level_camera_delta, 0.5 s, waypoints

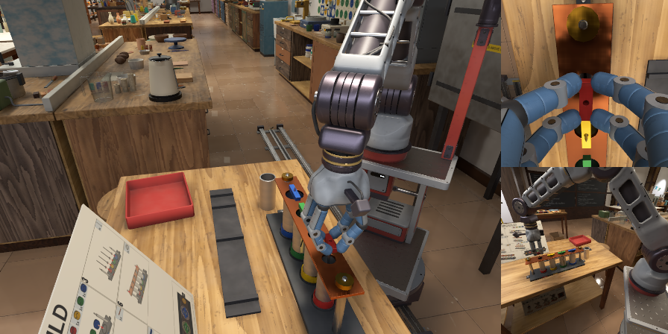R 136 396 450, 0 100 0, -98 0 -18, 7, tips 18 -9 147, 18 14 146, -18 12 146, -18 -11 146. Base. Camera 572, -1 48 88, 100 2 0

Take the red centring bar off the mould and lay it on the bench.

R564531510500498500493t500510495i500485494m500486494r500514494 B500500500
